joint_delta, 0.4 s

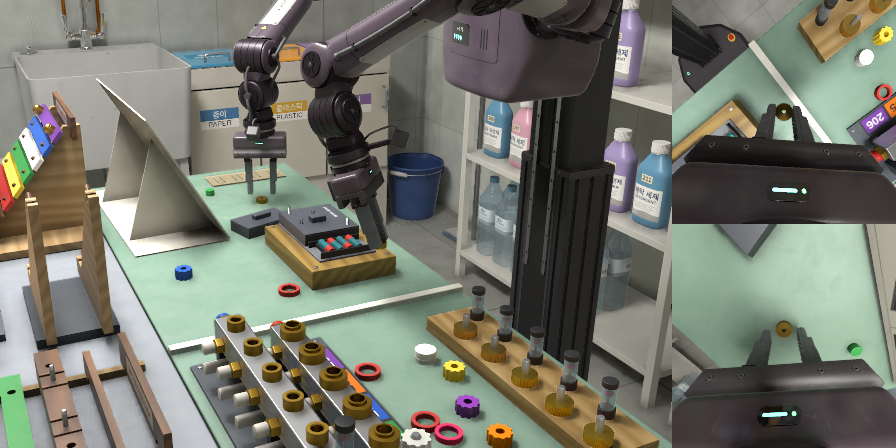R joints 94 58 -124 100 -60 -3 -117, 444 -318 32, 0 0 -100, 92 -38 0, 37. L joints 106 24 -129 97 -76 20 114, 426 201 109, -25 23 -94, 67 75 1, 23. Torso joints 757. Base. Camera 981 1291 613, -38 -85 -37, -91 40 0

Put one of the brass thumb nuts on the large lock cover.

R500500500500500500501500 L464376563448522572739494
